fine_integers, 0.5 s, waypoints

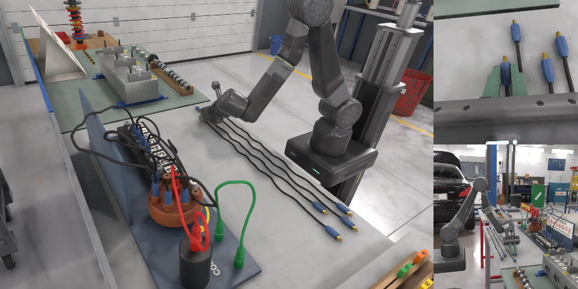R 489 -288 17, 0 -77 -64, -100 0 0, 15. Base. Camera 1021 575 590, -47 -68 -57, -84 53 6
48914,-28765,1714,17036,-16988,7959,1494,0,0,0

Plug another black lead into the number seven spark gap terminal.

49060,-28628,3371,16903,-17807,7349,37,-4,39,-1
